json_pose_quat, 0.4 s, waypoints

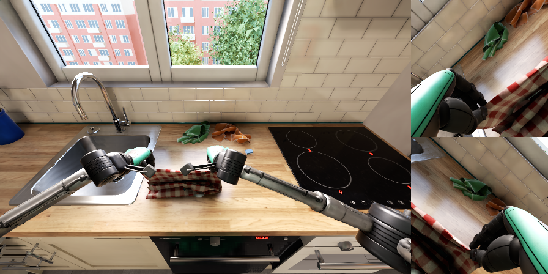R 453 -24 269, 19 3 -98, 97 13 19, 0, tips 14 37 125, 21 48 125, 3 46 125, -12 47 121, -28 49 110. L 446 201 266, 17 -2 -99, -98 14 -17, 0, tips 17 -45 122, 20 -57 126, 4 -52 124, -12 -49 122, -27 -51 109. Base. Head 0 39. Camera 90 0 713, 77 0 -64, 0 -100 0
{"right": {"position": [0.453, -0.024, 0.269], "rotation": [0.060, 0.655, 0.750, 0.075], "gripper": 0.000, "thumb": [0.014, 0.037, 0.125], "index": [0.021, 0.048, 0.125], "middle": [0.003, 0.046, 0.125], "ring": [-0.012, 0.047, 0.121], "little": [-0.028, 0.049, 0.110]}, "left": {"position": [0.446, 0.201, 0.266], "rotation": [0.057, -0.653, 0.752, -0.064], "gripper": 0.000, "thumb": [0.017, -0.045, 0.122], "index": [0.020, -0.057, 0.126], "middle": [0.004, -0.052, 0.124], "ring": [-0.012, -0.049, 0.122], "little": [-0.027, -0.051, 0.109]}, "base": [0.000, 0.000, 0.000], "head": [0.001, 0.680]}

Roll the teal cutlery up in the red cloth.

{"right": {"position": [0.432, -0.024, 0.263], "rotation": [0.061, 0.653, 0.751, 0.070], "thumb": [0.017, 0.063, 0.114], "index": [0.019, 0.036, 0.119], "middle": [0.005, 0.041, 0.122], "ring": [-0.012, 0.047, 0.122], "little": [-0.028, 0.050, 0.110]}, "left": {"position": [0.425, 0.202, 0.261], "rotation": [0.054, -0.654, 0.752, -0.062], "thumb": [0.018, -0.059, 0.116], "index": [0.020, -0.043, 0.121], "middle": [0.004, -0.048, 0.122]}, "head": [0.003, 0.681]}
